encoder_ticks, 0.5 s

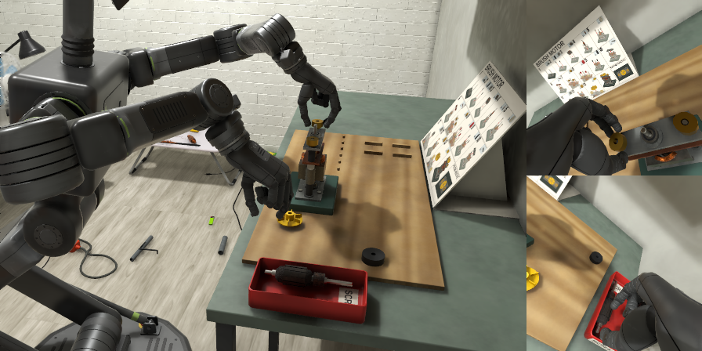R joints 142 66 -121 128 -107 75 -106, 457 -280 134, 0 -1 -100, 98 -19 0, 17, tips 15 24 125, 15 70 125, 6 43 74, -10 40 66, -21 39 59. L joints 109 24 -79 94 65 -93 71, 571 56 184, 0 0 -100, -100 -8 0, 28, tips 15 -25 124, 24 -68 125, 6 -69 125, -10 -42 60, -22 -40 55. Torso joints 191. Base. Camera 452 -1085 601, 0 90 -44, 100 1 2
3664,2797,669,3505,829,2902,840,17,15,24,125,15,70,125,6,43,74,-10,40,66,-21,39,59,3288,2319,1148,3114,2784,986,2854,28,15,-25,124,24,-68,125,6,-69,125,-10,-42,60,-22,-40,55,191,0,0,2048

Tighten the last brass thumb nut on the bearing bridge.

3664,2796,669,3505,830,2903,842,17,15,24,124,15,70,125,6,43,74,-10,40,66,-21,40,59,3284,2293,1150,3066,2775,997,2833,29,15,-25,124,24,-69,125,7,-70,125,-10,-41,65,-21,-40,58,191,0,0,2048
